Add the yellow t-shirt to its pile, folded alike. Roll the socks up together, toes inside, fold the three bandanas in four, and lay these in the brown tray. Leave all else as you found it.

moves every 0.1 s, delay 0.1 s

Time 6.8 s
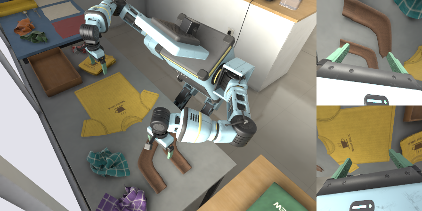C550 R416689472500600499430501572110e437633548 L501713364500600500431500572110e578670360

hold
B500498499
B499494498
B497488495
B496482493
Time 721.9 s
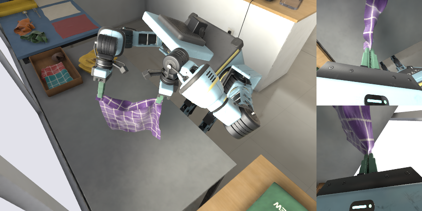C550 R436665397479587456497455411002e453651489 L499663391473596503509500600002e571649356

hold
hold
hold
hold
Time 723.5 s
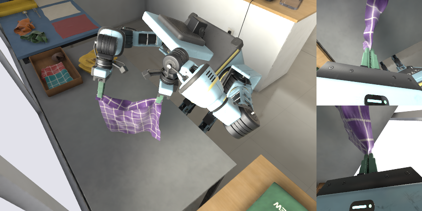C550 R436665397479587456497455411002e453651489 L499663391473596503509500600002e571649356

hold
hold
hold
hold
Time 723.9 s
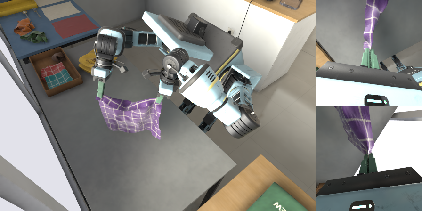C550 R436665397479587456497455411002e453651489 L499663391473596503509500600002e571649356

hold
hold
hold
R499501500 L500501500
R499502500501500500500 L501502499500500499500
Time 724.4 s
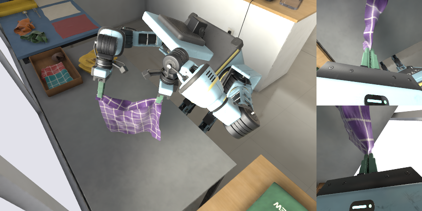C550 R436665397479587456497455411002e453651489 L499663391473596503509500600002e571649356

R497504499502500499500 L502504499
R497505499502500498500 L502506499500500498500
R495507499503500498500 L503508498500500497500
R494508499503500498500 L503509498499500497500
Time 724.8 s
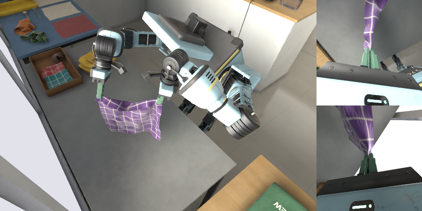C550 R435666397480589458496457410002e453651488 L500665391474597503509499600002e571650355

R495508498503500498500 L503509498499500498500
R496507498503500499500 L503507498500500498500
R497505499 L502504499500500498500
R498503500501500500500 L501503499
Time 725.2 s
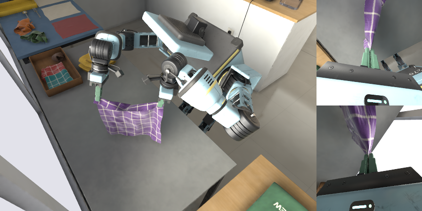C550 R433670396482591462496461408002e455652485 L501668390478598502508500600002e572651355

hold
hold
hold
hold
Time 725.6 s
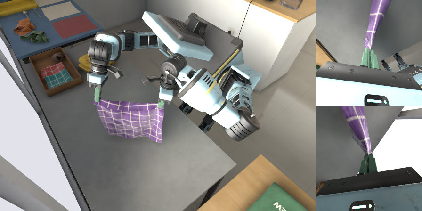C550 R432671396482591463496462408002e455652485 L501669390479598502508500600002e572652355

hold
hold
hold
hold
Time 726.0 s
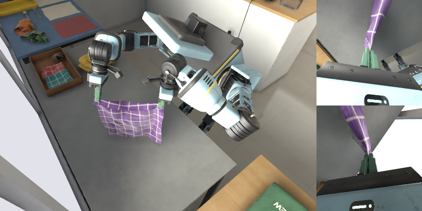C550 R432671396482591463496462408002e455652485 L501669390479598502508500600002e572652355

hold
hold
hold
hold
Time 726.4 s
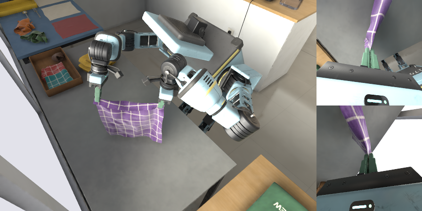C550 R432671396482591463496462408002e455652485 L501669390479598502508500600002e572652355

hold
hold
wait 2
R500501502501500499500 L500501502
R500503504 L501503504500500499500
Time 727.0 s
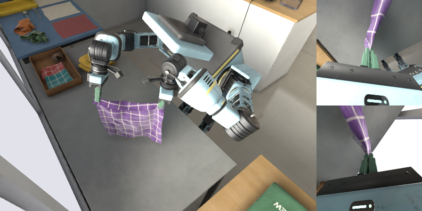C550 R432671396482591463496462408002e455652485 L501669390479598502508500600002e572652355

R500507507502501499500 L501507508500500498500
R500510511504501498500 L501510511500500498500
R500513515505500497500 L501513515500500497500
R501515518506500497500 L502515518500500497500
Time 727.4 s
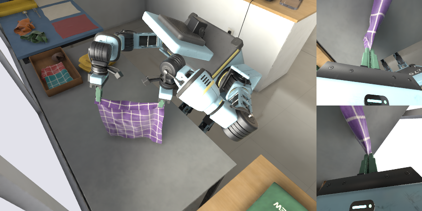C550 R432674400484593467494466406002e454654486 L502672394482598502508500600002e570652355

R501517520507500497500 L502517521499500497500
R502518521507500496500 L503517521499500496500
R502517521507500496500 L503517521500500496500
R502517521507500496500 L502517521500500496500e490500504
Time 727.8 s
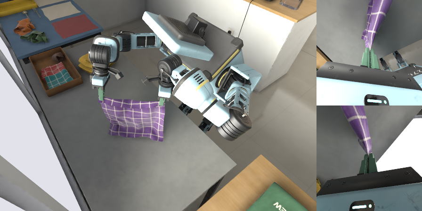C550 R433681408489597476493475403002e449657491 L503680403487599501508500600002e566653356

R501517521506500497500 L502517520500500497500
R502517521506500497500 L502516521500500497500
R502517522505501497500 L502517521500500497500
R502516521504500498500e491507517 L502516522500501498500
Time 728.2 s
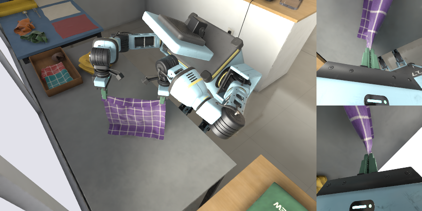C550 R434689418493599485492485402002e446662496 L503687412492600501508500600002e561654358

R502516521504500498500e492506517 L502516522500501498500
R502515521504500498500e493502518 L502516521500500498500e492502503
R502518522505500498500e494501519 L502517521500500498500e485504509
R502515522504500498500e494502518 L502514522499500498500
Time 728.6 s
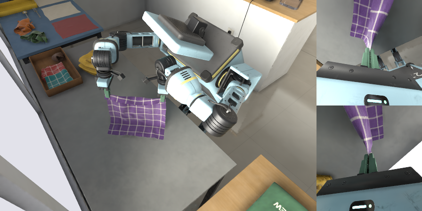C550 R434696427496600491491491401002e442664504 L504695421495600501508500600002e555654361

R502515522504500498500e494506517 L502515522500500498500
R502517522504500497500e494509516 L502517522500500498500
R503516521504500498500 L502517521500500498500
R503518521504500498500 L503517521500500498500
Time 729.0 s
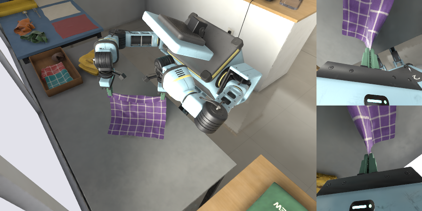C550 R435703436499600497491497400002e439666511 L505701431498600500508500600002e548656365

R502517520 L502517520
R502518520501500499500 L502518520500500499500
R502518520 L502518520
R502518519 L502518519
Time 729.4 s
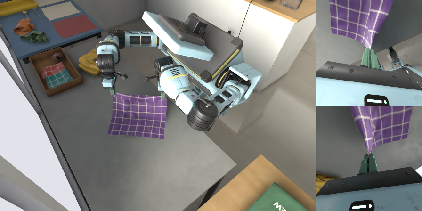C550 R436710445500600500491500400002e437671519 L506709439500600500508500600002e541658370

R502519519 L502519519
R502519519 L502519519
R502518520 L502518520
R502518520e500507521 L502518520
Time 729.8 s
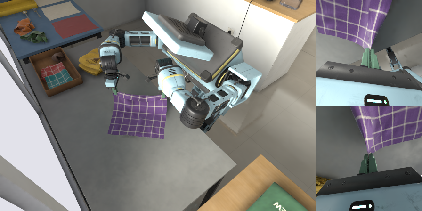C550 R437718454500600500491500400002e436676528 L506717448500600500508500600002e534662375

R502518519e501505520 L502518519
R502516518 L502517518
R502514516 L501514516
R502512513 L501512513
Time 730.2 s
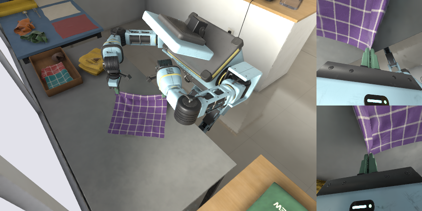C550 R438726462500600500491500400002e436679537 L507725456500600500508500600002e528665381

R501507509 L501507509
R500505505 L501504505
R500502502 L500502502
hold
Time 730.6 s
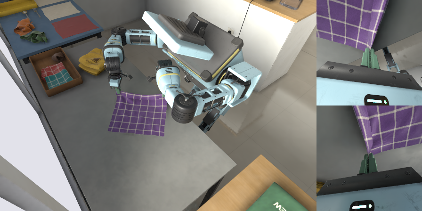C550 R438729465500600500491500400002e436681542 L507728459500600500508500600002e526667384

hold
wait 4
R500498499 L500497499
R500495498 L500494498
R499490496 L500490496
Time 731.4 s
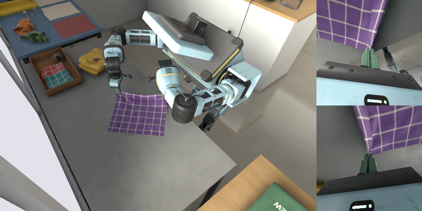C550 R438728465500600500491500400002e436681542 L507727459500600500508500600002e526667384

R498486494 L500486494
R498483490 L500483490
R498482487 L500481487499500500500
R497483483499500501500 L499482484498500500500
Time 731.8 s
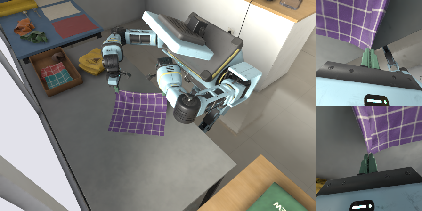C550 R437722462500600500491500400002e436678539 L507721456500600500508500600002e528664382

R497485480497500501500 L499484481496500500500
R497487477496500501500 L498487477495500501500
R498488475495499500500 L497488474495500501500e514487488
R498491473495499500500e500495482 L497491472496500500500
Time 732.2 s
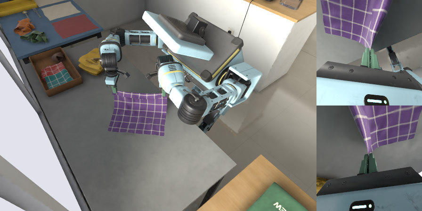C550 R436716453500600495491495400002e436676531 L507714447499600494508506600002e532659378

R498494472495500501500e501493482 L497493472495500500500
R497497472494500501500 L497498473493500500500
R497502473492500501500 L497502473492501501500
R497508473491500501500 L497507473491500501500
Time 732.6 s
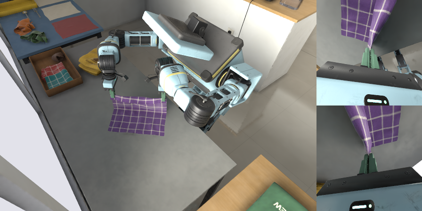C550 R435713441499599487492487401002e436674523 L506712435499599486508514599002e538656373

R497509472490500501500 L497509473490500501500
R498511473490500501500 L497511473490500501500
R498512475490500501500 L497512474490500501500
R498514476490500501500 L498514476491500501500
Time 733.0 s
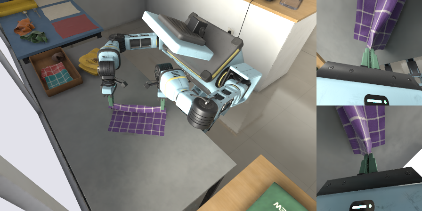C550 R434718429498596473492473404002e437678519 L505716423498596472508528596002e541656370

R498514477491500501500 L498514477491500501500
R498516479491500501500 L498515479491500501500
R498516481491500500500 L498517481492500501500
R498515484493500500500 L498516484493500501500
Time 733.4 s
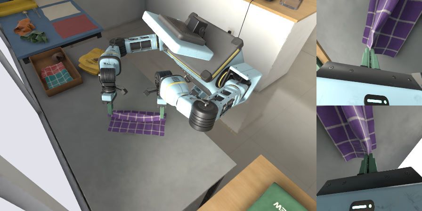C550 R434725419497592461492461408002e437684517 L504723414497592460508540591002e542658369

R499513487494500501500 L499513488494500501500
R500509492496500501500 L500509492
R500506496498500500500 L499505496498500500500
R500502498499500500500 L500502498
